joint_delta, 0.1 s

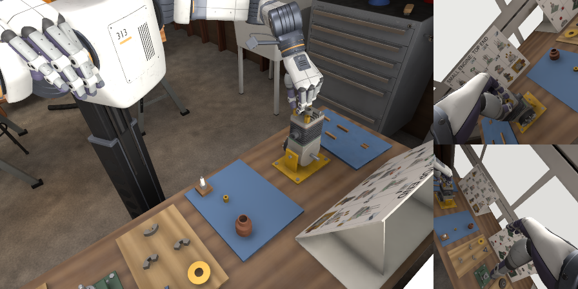R joints 51 117 2 129 -59 86 -145, 292 -343 495, 0 0 -100, 100 0 0, 96, tips 15 -12 123, 21 106 124, 4 106 125, -13 107 122, -28 104 102. L joints 74 37 -71 105 67 -68 21, 557 61 220, -1 1 -100, -71 70 1, 1, tips 15 -35 124, 16 -59 125, 7 -43 70, -10 -40 62, -21 -39 56. Torso joints 801. Base. Camera 659 -577 668, -37 65 -67, 91 41 -10

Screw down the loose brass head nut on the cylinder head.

R498500500500499499500500 L503487512404701513145499t501488496i502511496m500500497r500500497l501500499 B500500500
